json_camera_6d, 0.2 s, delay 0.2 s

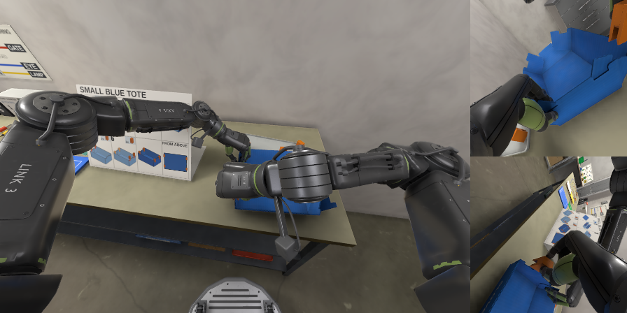R -1 90 426, 3 27 96, -100 -5 5, 4, tips 15 33 124, 16 59 125, 7 45 63, -10 43 56, -22 41 51. L 22 22 600, 17 71 68, -97 1 22, 0, tips 16 -30 124, 20 -45 124, 4 -45 124, -12 -45 121, -27 -48 109. Base. Head 0 46. Camera 521, 0 -70 -72
{"right": {"position": [-0.001, 0.090, 0.426], "rotation": [-0.063, 0.961, -0.268, -0.997, -0.052, 0.049], "gripper": 0.004, "thumb": [0.015, 0.033, 0.124], "index": [0.016, 0.059, 0.125], "middle": [0.007, 0.045, 0.063], "ring": [-0.010, 0.043, 0.056], "little": [-0.022, 0.041, 0.051]}, "left": {"position": [0.022, 0.022, 0.600], "rotation": [-0.151, 0.702, -0.696, -0.975, 0.012, 0.224], "gripper": 0.000, "thumb": [0.016, -0.030, 0.124], "index": [0.020, -0.045, 0.124], "middle": [0.004, -0.045, 0.124], "ring": [-0.012, -0.045, 0.121], "little": [-0.027, -0.048, 0.109]}, "base": [0.000, 0.000, 0.000], "head": [-0.001, 0.800]}

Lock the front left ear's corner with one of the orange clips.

{"right": {"position": [-0.001, 0.094, 0.430], "rotation": [-0.087, 0.957, -0.276, -0.996, -0.082, 0.030], "gripper": 0.000, "thumb": [0.020, 0.064, 0.110], "index": [0.022, 0.029, 0.109], "middle": [0.006, 0.045, 0.063], "ring": [-0.010, 0.043, 0.055], "little": [-0.021, 0.041, 0.051]}, "left": {"position": [0.022, 0.022, 0.600], "rotation": [-0.151, 0.702, -0.696, -0.974, 0.013, 0.225], "gripper": 0.000, "thumb": [0.018, -0.058, 0.113], "index": [0.019, -0.025, 0.111], "middle": [0.005, -0.038, 0.120], "ring": [-0.012, -0.044, 0.121], "little": [-0.027, -0.048, 0.108]}, "base": [0.000, 0.000, 0.001], "head": [0.000, 0.800]}
